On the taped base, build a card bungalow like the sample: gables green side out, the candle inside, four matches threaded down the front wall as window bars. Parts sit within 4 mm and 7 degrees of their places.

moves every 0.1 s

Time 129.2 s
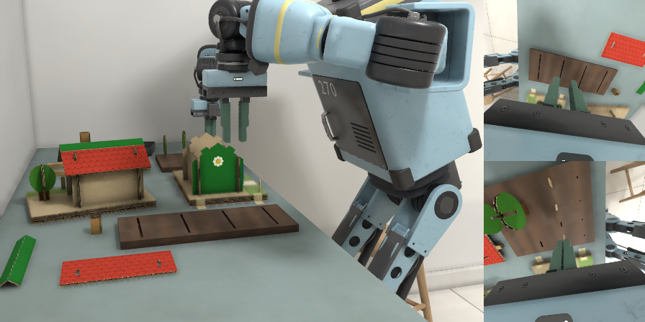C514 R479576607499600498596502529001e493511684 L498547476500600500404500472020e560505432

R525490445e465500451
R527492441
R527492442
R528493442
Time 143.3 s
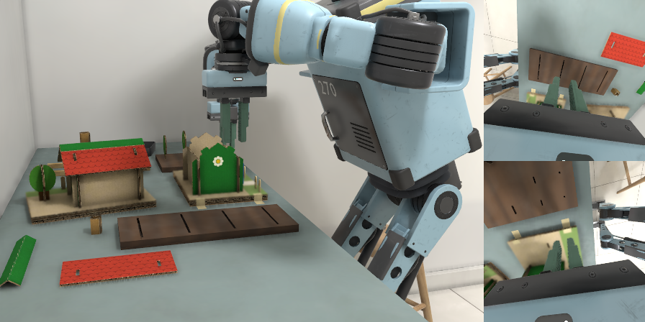C514 R490576592500600498596501529014e483516667 L497547476500600500404500472020e560505432

R473499557e535486557
R473499557
R473499557
R473499556
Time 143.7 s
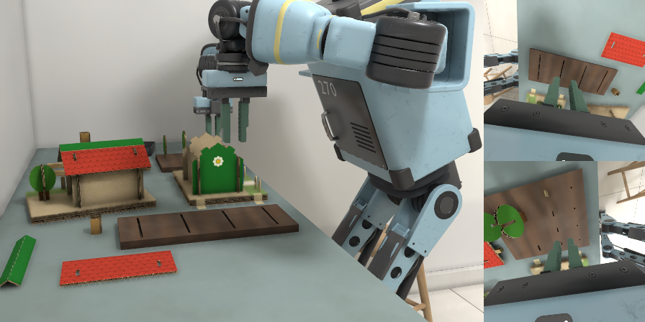C514 R478576617500600498596501529014e499511690 L497547476500600500404500472020e560505432

R475502551
R479507544
R486515530
R492520516
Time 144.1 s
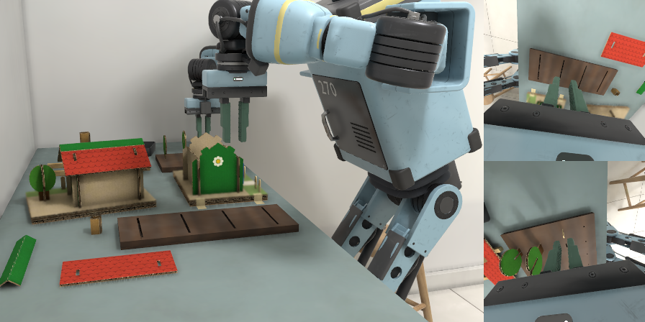C514 R470580633500600498596501529014e510510699 L498547476500600500404500472020e560505432

R497519507
R499515502
R500510500
R500505500
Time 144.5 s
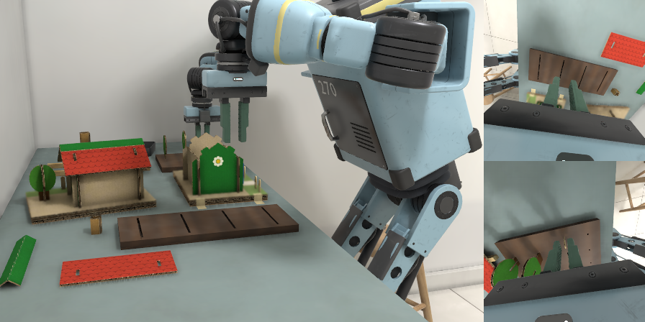C514 R469586634500600499596501529014e510511699 L497547476500600500404500472020e560505432

hold
hold
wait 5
R500500500500500501494
hold
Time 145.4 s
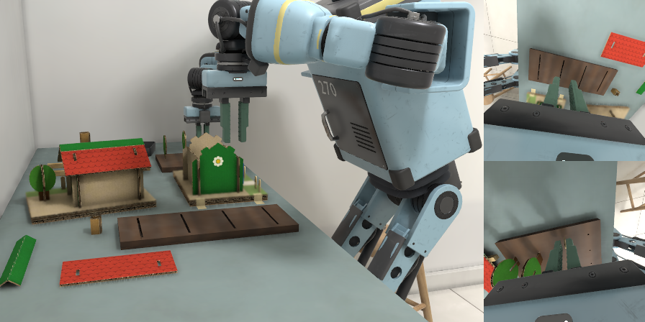C514 R469586634499600499596502529006e510511699 L497547476500600500404500472020e560505432

R500501500500500500496
R500501500500500499497
hold
hold
R500500500500500500497
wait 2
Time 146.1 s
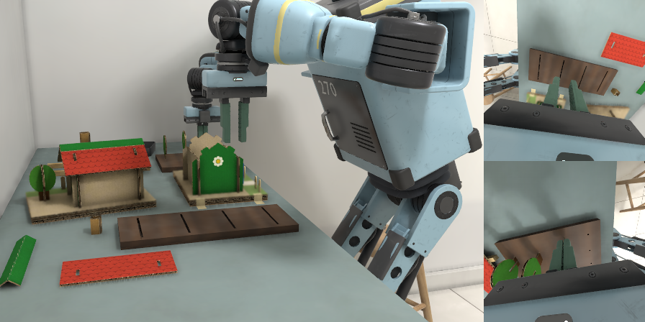C514 R469586634500600499596501529001e510512698 L497547476500600500404500472020e560505432

R500490499
R501479497
R508477484e494494496
R516482467e484495490
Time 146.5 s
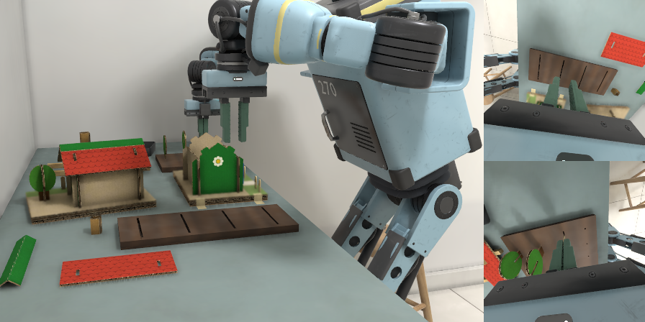C514 R471579632499600499596501529001e509510698 L498547476500600500404500472020e560505432

R523489453
R527495445
R529497441
R529498442
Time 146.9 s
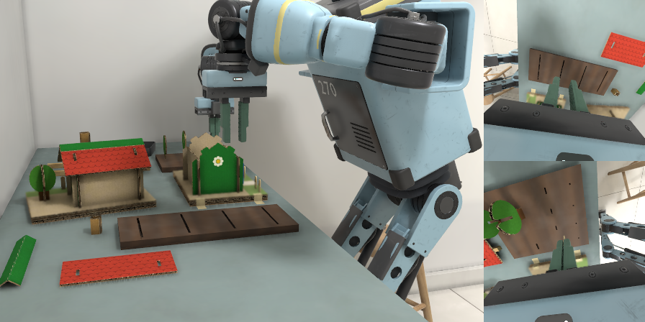C514 R482576609499600499596501529001e495512686 L497547476500600500404500472020e560505432

R530498442e461507448
R529499442e464506443
R526499448e471507444
R523501455e479508449
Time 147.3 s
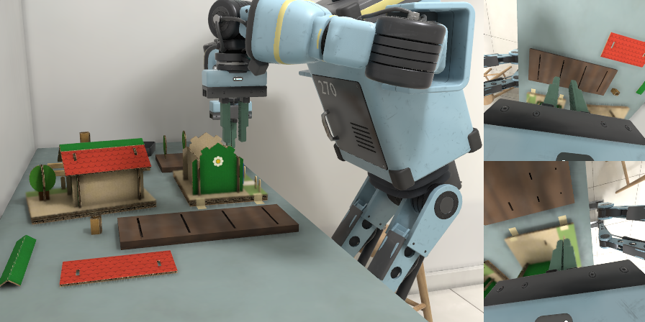C514 R495575585500600498596501529001e480515662 L497547476500600500404500472020e560505432

R519505463e486509457
R513508472e492509468
R508511484e497509481
R504512492e499507492
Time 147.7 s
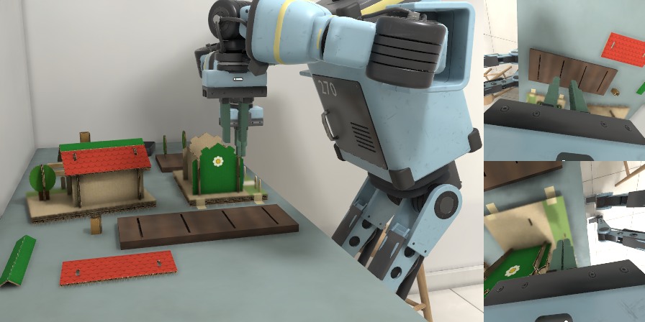C514 R501578573500600498596500529001e476519647 L498547476500600500404500472020e560505432

R501509498
R500505500
hold
hold
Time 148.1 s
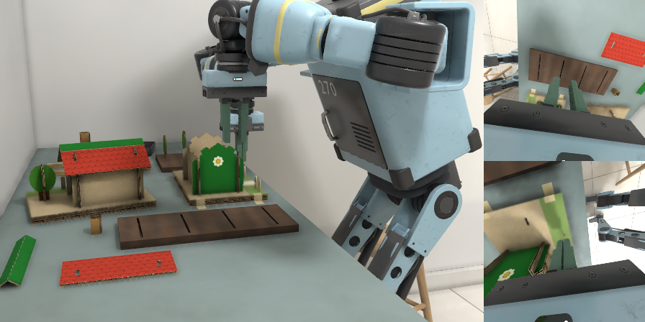C514 R502581572501600498596500529001e476520646 L497547476500600500404500472020e560505432

R500500500
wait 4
R500501500
R500502500
R500504500
R500505500
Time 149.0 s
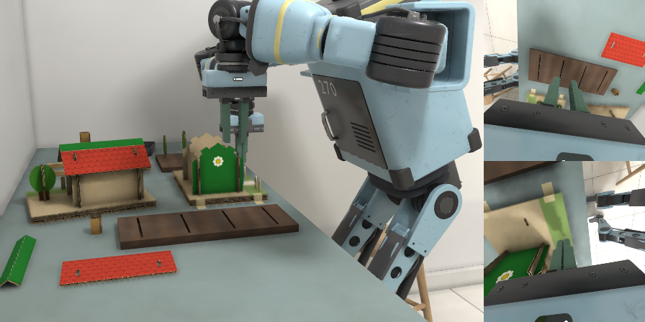C514 R502582572500600498596500529001e476521646 L497547476500600500404500472020e560505432

R500506500
R500505500
R500505500
R500506500
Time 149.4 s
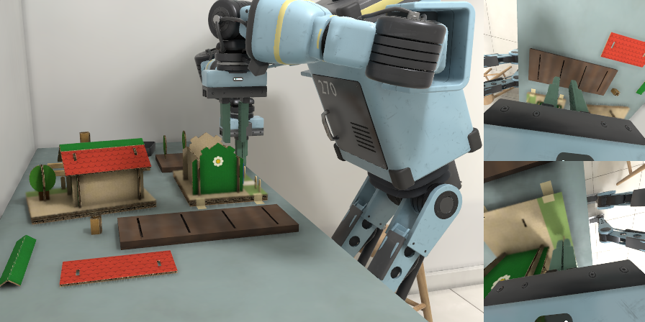C514 R502584572501600498596500529001e476522646 L497547476500600500404500472020e560505432

R500506500
R501505500
R501504500
hold
R500500500
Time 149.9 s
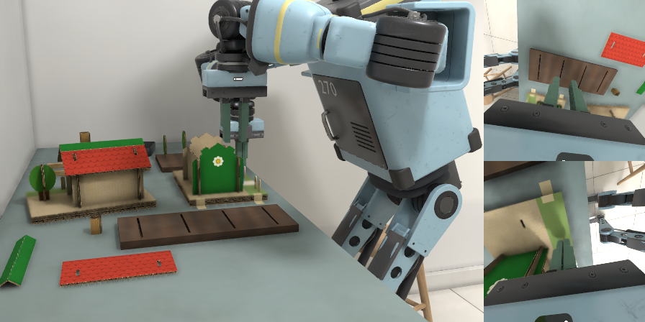C514 R502586572500600498596500529001e477523646 L498547476500600500404500472020e560505432

hold
hold
hold
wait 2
R500500500500500500513
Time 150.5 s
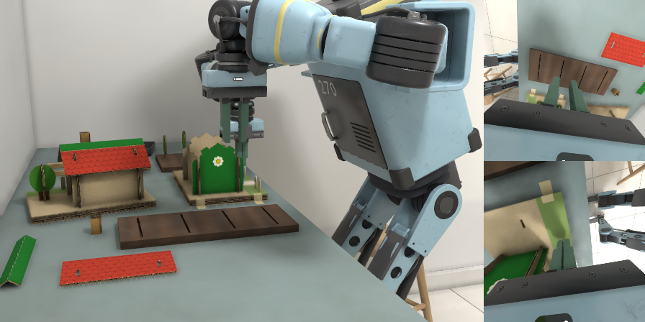C514 R502586572501600498596500529001e477523646 L497547476500600500404500472020e560505432

hold
hold
hold
hold
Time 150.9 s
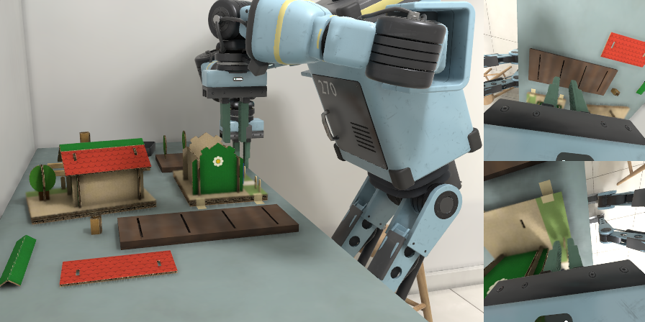C514 R502586572501600498596500529014e477523646 L497547476500600500404500472020e560505432

hold
R500489500
R499478502500500500506
R490474512
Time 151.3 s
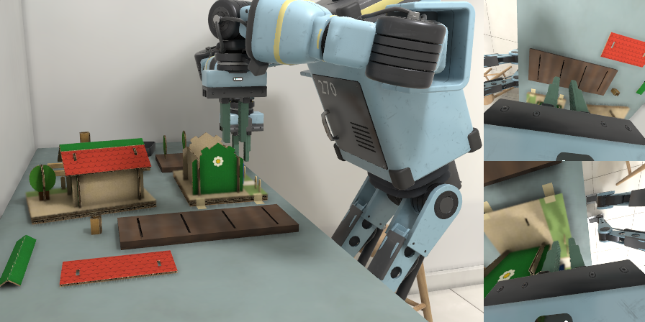C514 R501580573500600498596500529020e476521647 L497547476500600500404500472020e560505432

R480477523
R471481534
R465485541
R462487543
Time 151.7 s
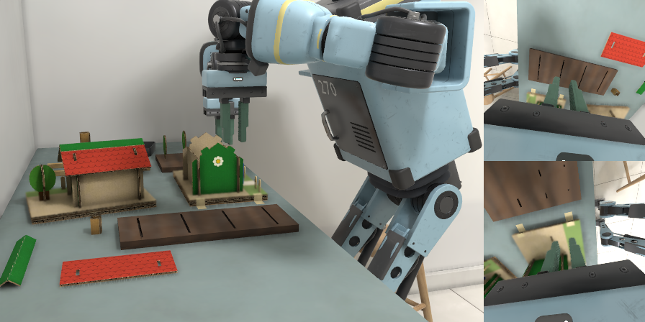C514 R488572588500600498596501529020e481514664 L497547476500600500404500472020e560505432

R462487543e522485543
R461486544e523486539
R461487544e523488534
R462488543
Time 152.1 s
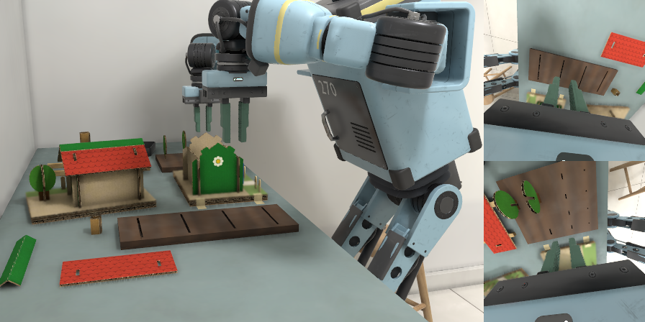C514 R470566607500600498596501529020e491508681 L497547476500600500404500472020e560505432

R462489542500500501500
R467497538
R472505533
R484516519
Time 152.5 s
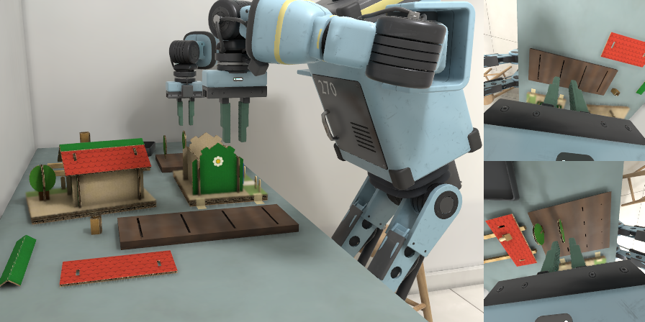C514 R457566622499600498596501529020e498507689 L497547476500600500404500472020e560505432

R494523507
R499522500
R500515499
R501509499
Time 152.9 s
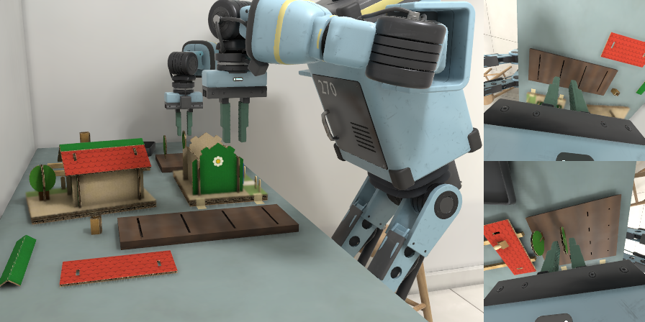C514 R456574623499600498596501529020e498510689 L497547476500600500404500472020e560505432

R500505500
hold
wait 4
R500500500500500500491
hold
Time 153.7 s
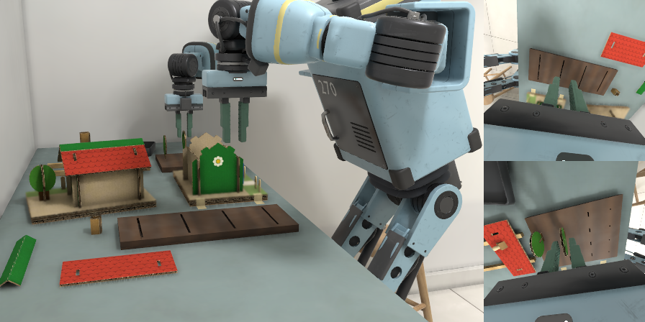C514 R456575623499600498596501529019e498511689 L497547476500600500404500472020e560505432

R500500500500500500491
R500500500500500500495
hold
R500500500500500500497
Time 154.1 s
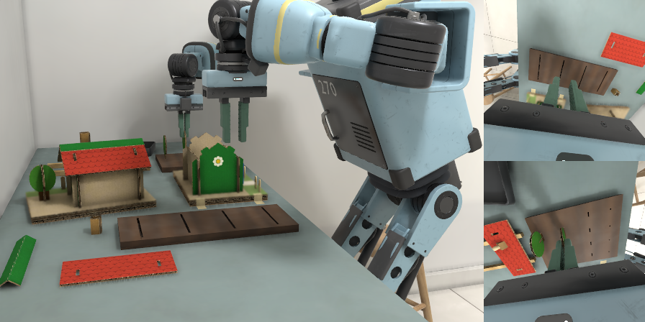C514 R456575623499600498596502529004e498511689 L497547476500600500404500472020e560505432

hold
hold
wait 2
R500490500
R502479497
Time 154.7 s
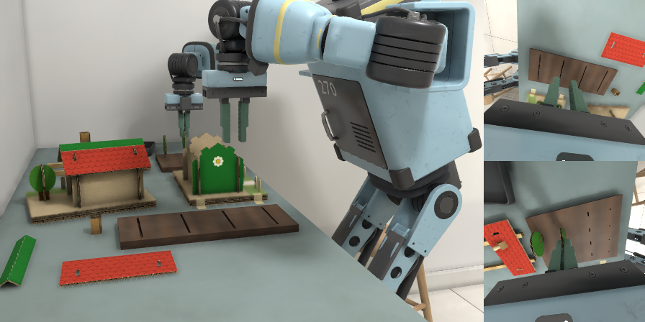C514 R456573623499600498596502529003e498510689 L497547476500600500404500472020e560505432

R508477486e495490496
R516482472
R523489459
R527494452
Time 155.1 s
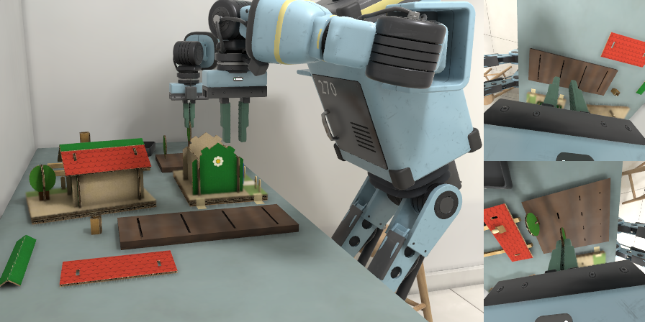C514 R463565612499600498596502529003e493508684 L498547476500600500404500472020e560505432

R528497449
R528498449499500499500e475500464
R526499454
R523501460
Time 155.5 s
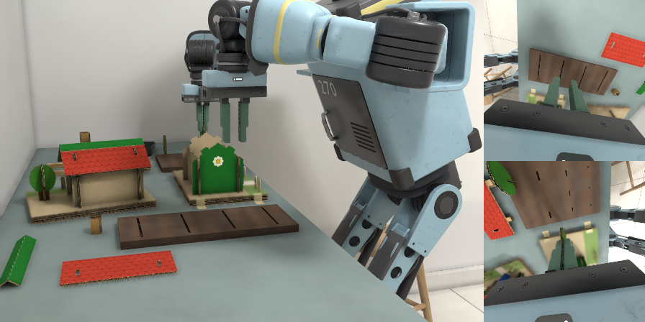C514 R475564591500600498596501529003e483508669 L497547476500600500404500472020e560505432

R519505468
R514508476
R508510486
R503511494
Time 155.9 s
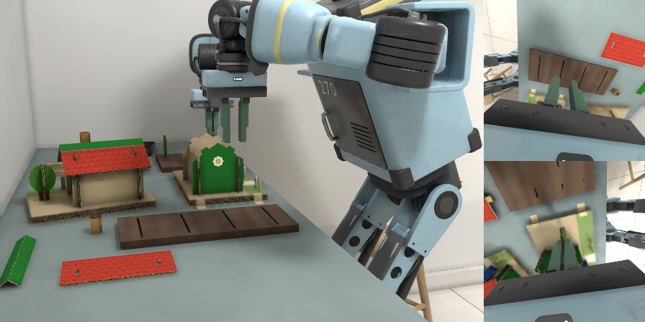C514 R481567580500600497596501529003e478511659 L497547476500600500404500472020e560505432

R501509498
R500505500
hold
hold
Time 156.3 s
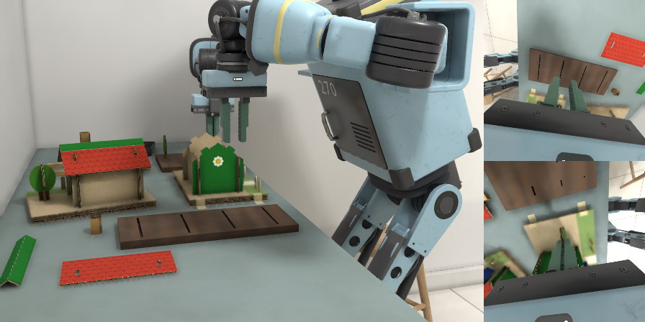C514 R482570579500600497596501529003e478512658 L497547476500600500404500472020e560505432

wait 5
R499501500
R499503499
R499504499
R499505499
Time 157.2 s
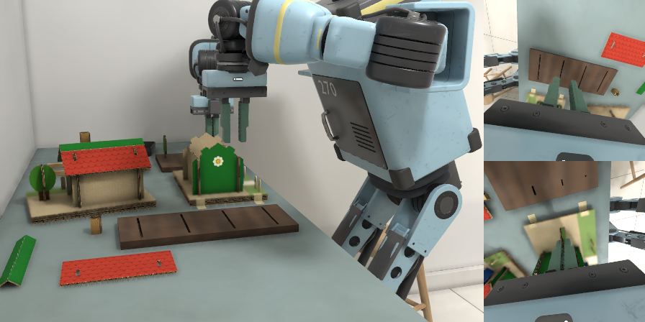C514 R481571579500600497596501529003e478513658 L497547476500600500404500472020e560505432

R500506500
R500506500
R500505500
R500505500
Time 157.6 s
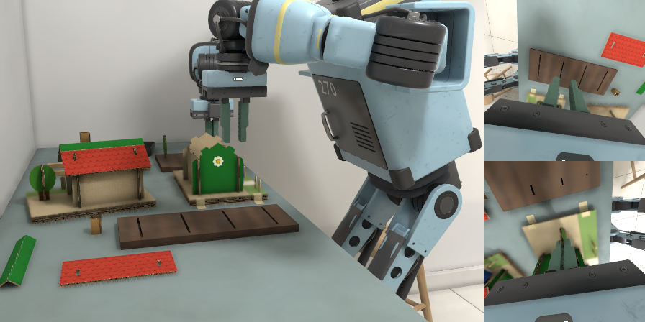C514 R481573579500600497596501529003e478514658 L497547476500600500404500472020e560505432

R500505500
R500506500
Re500499499
R500503500
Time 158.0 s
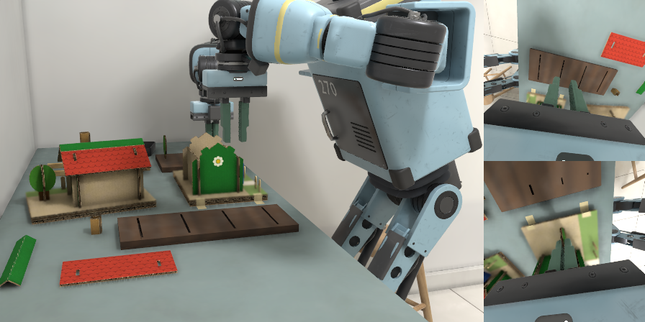C514 R481575579500600497596501529003e478514658 L498547476500600500404500472020e560505432

R500503500500501500500
R500500500500500500500
hold
hold
hold
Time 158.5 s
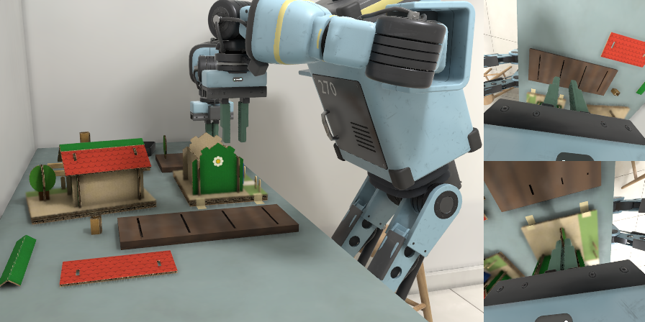C514 R481575579500600497596501529003e478514658 L497547476500600500404500472020e560505432

hold
hold
R500500500500500500517
hold
hold
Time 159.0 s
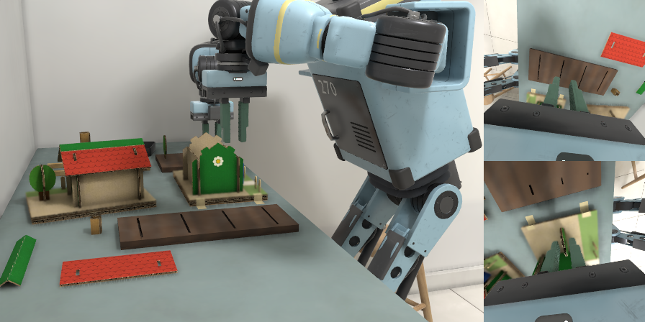C514 R481575579500600497596501529020e478514658 L497547476500600500404500472020e560505432

hold
hold
hold
R500489500
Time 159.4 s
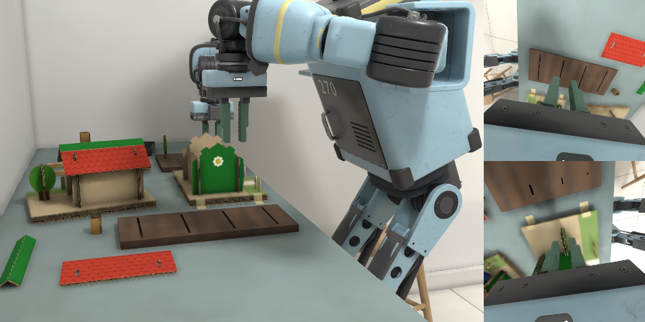C514 R481574579500600497596501529020e478514658 L497547476500600500404500472020e560505432

R499476500
R496464503500501500500
R491461509
R477474524
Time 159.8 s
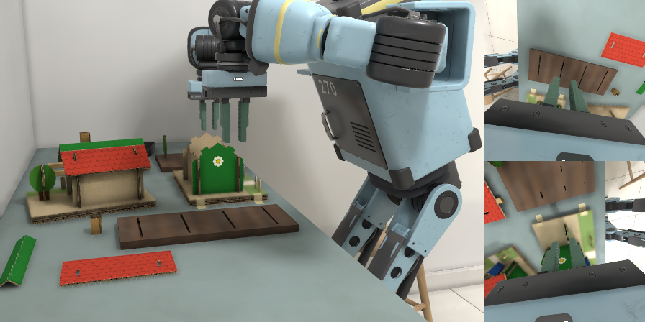C514 R478560582499600497596501528020e479508660 L498547476500600500404500472020e560505432

R462491537
R454502544501500500500e516497532
R453507545e515498527
R454508544e514500523
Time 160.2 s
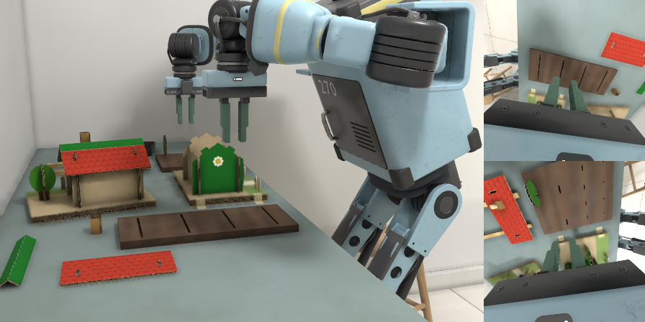C514 R458561600500600498596501528020e485506673 L497547476500600500404500472020e560505432

R456511542e511503516
R462517537501500501500
R471523528
R484528515
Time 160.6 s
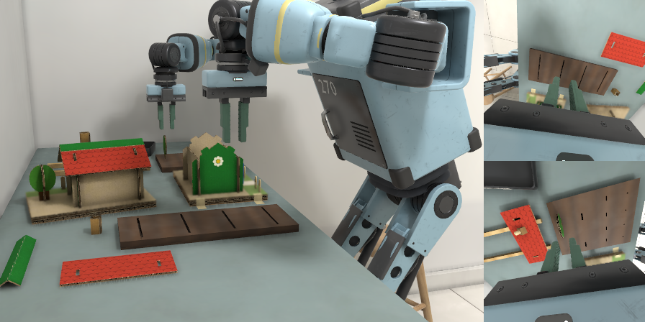C514 R443569614499600499596501528020e489509678 L497547476500600500404500472020e560505432

R494528505
R500523500
R501516500
R500509500
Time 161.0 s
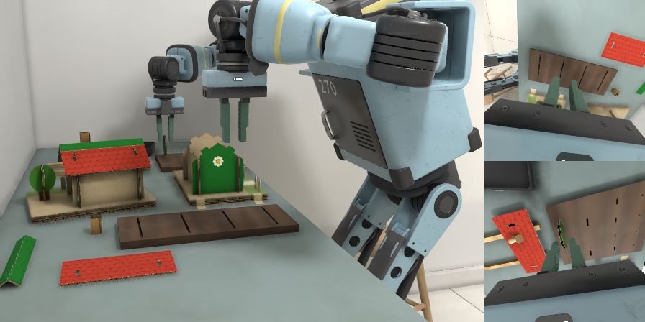C514 R443577615499600499596501528020e489512678 L497547476500600500404500472020e560505432

R500505500
R500502499
hold
hold
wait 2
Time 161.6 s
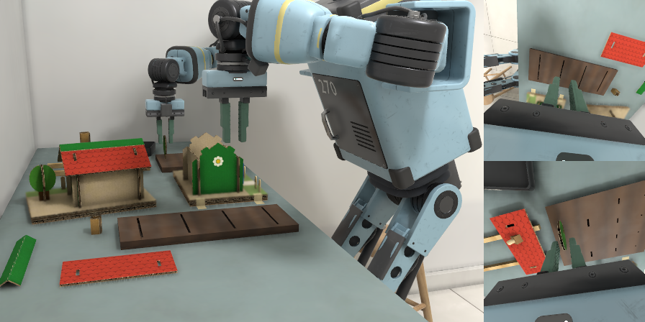C514 R443578615499600499596501528020e489513677 L497547476500600500404500472020e560505432

R500500500500500500491
hold
hold
R500500500500500500495
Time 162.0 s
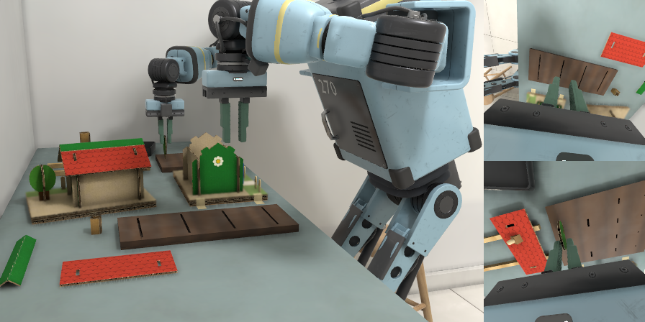C514 R443578615499600499596501528005e489513677 L497547476500600500404500472020e560505432

hold
R500500500500500500497
hold
hold
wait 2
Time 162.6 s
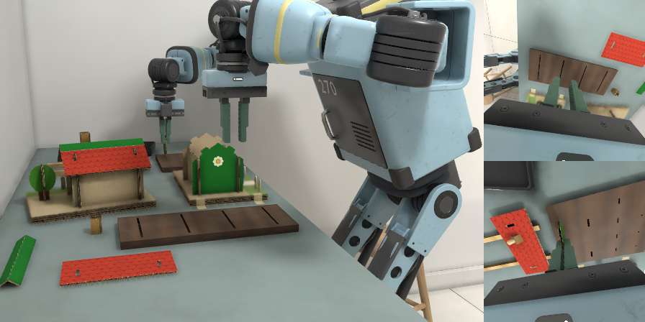C514 R443578615499600499596501528003e489513677 L497547476500600500404500472020e560505432

R500488500
R501477499500499500500
R507473494500492500500e499487501
R515476488500485500500
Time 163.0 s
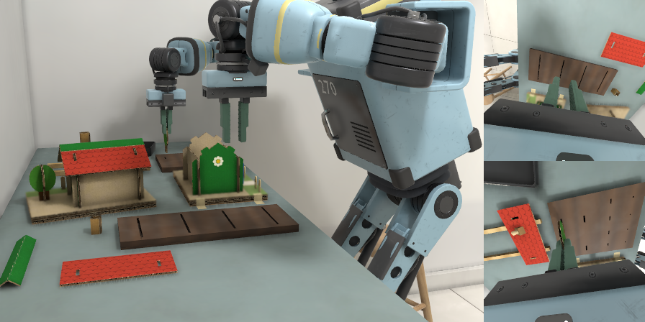C514 R445569613498600499593502536003e489510678 L497547476500600500404500472020e560505432

R520480483500479500500
R522485481500475499500
R523487480501474499500
R524487480500474500500
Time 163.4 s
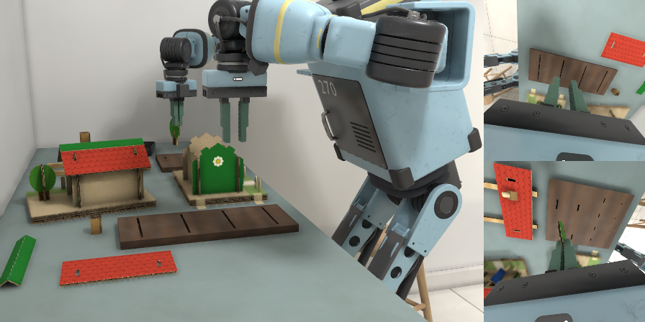C514 R455562605499600500574501567003e487507677 L497547476500600500404500472020e560505432

R524487480500474500500
R524487479500474500500e494493491
R523487479500475500500e493492489
R523487480500475500500e493493489
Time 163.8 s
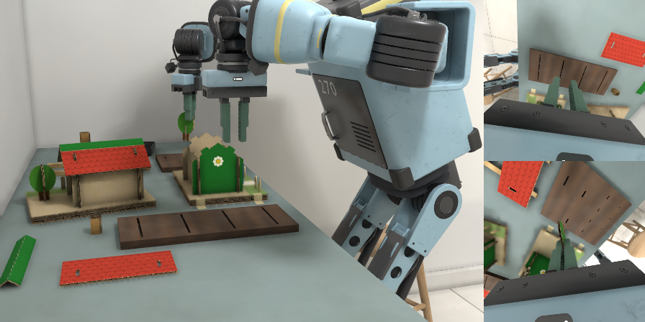C514 R465557596498600499543501590003e485505673 L497547476500600500404500472020e560505432

R524487480500474499500e493494489 L500500500
R524487480500474499500
R523487480500474500500
R523488480500475500500
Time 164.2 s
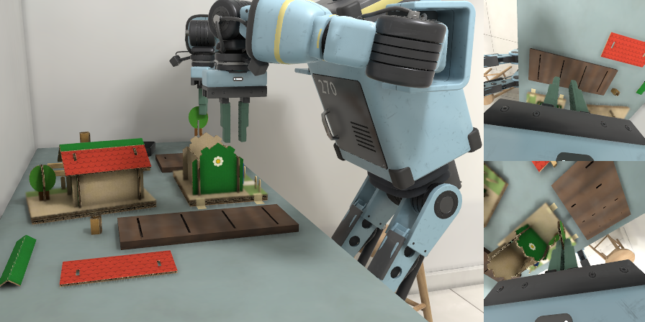C514 R476551588498600499505501600003e482502667 L497547476500600500404500472020e560505432

R521489481499477500500
R519492484499480500500
R515498487500483500500
R511503490500487500500
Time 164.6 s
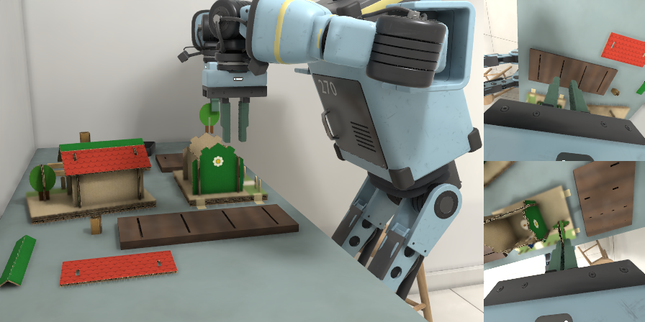C514 R483549581498600498477501597003e479501660 L498547476500600500404500472020e560505432

R507507494500492499500
R504510497
R501508499500499500500
R500505500
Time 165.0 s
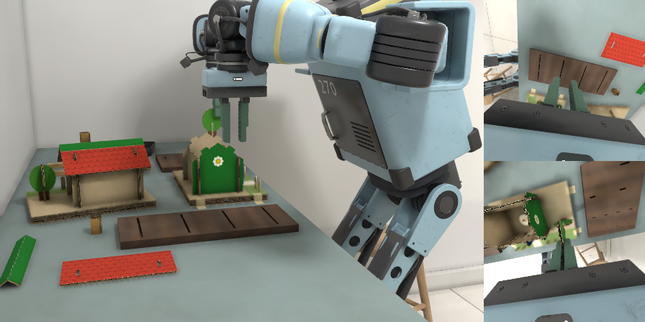C514 R485552580499600498471501596003e478503658 L497547476500600500404500472020e560505432

Re500497501
R500501500
hold
hold
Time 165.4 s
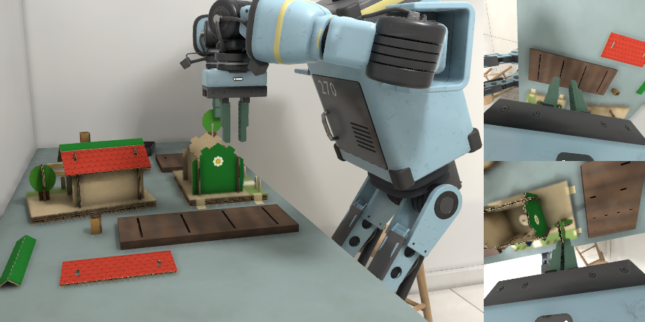C514 R485552580499600498472501596003e478502658 L497547476500600500404500472020e560505432

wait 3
R499503500
R499508500
R499514500
R500518500
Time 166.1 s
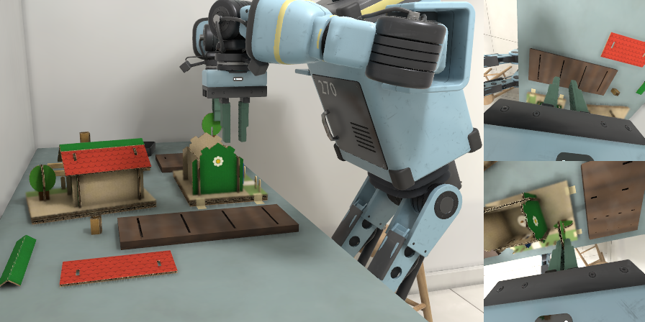C514 R485556580499600498472501596003e478504658 L498547476500600500404500472020e560505432

R500520500
R500519500
R500512500
hold
